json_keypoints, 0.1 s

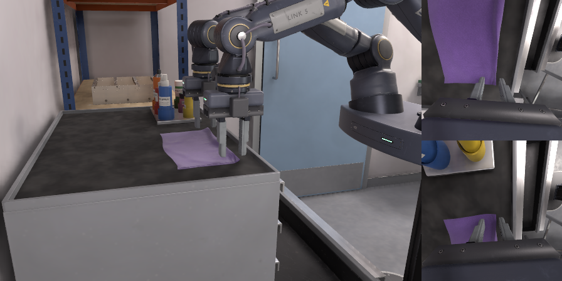R 652 -60 986, 0 0 -100, -100 0 0, 32. L 651 168 985, 0 0 -100, -100 0 0, 32. Base. Camera 869 829 1216, -24 -93 -29, -97 25 0
{"right": {"points": [652.2, -59.5, 1106.5, 678.2, -60.0, 986.5, 626.3, -59.8, 986.5]}, "left": {"points": [651.2, 168.5, 1105.1, 625.2, 168.5, 985.1, 677.0, 168.4, 985.1]}, "base": [0.0, 0.0, 0.000]}

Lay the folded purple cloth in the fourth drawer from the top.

{"right": {"points": [649.9, -62.4, 1095.2, 675.8, -63.0, 975.2, 623.9, -62.8, 975.3]}, "left": {"points": [649.5, 167.8, 1094.9, 623.7, 167.7, 974.9, 675.5, 167.7, 974.9]}, "base": [0.2, 0.0, 0.000]}
